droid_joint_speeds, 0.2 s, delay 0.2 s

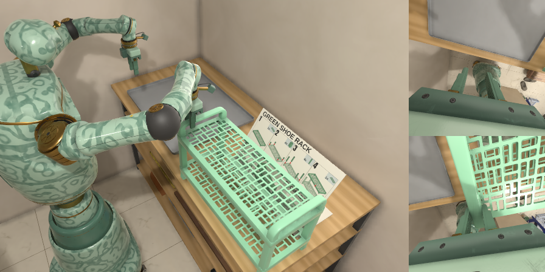R joints 123 41 -113 99 138 -98 82, 492 -214 1077, 0 0 -100, 1 -100 0, 24. L joints 102 52 -84 105 139 -123 97, 467 257 1078, -1 1 -100, 1 -100 -1, 40. Torso joints 339. Base. Camera 69 -988 1825, 39 62 -68, 84 -54 -1

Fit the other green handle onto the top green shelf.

[-0.03, 0.02, 0.00, 0.01, -0.04, 0.04, -0.01, 0.62, 0.00, 0.00, 0.00, 0.00, 0.00, 0.00, 0.00, 0.64, 0.000, 0.000, 0.000, 0.00]
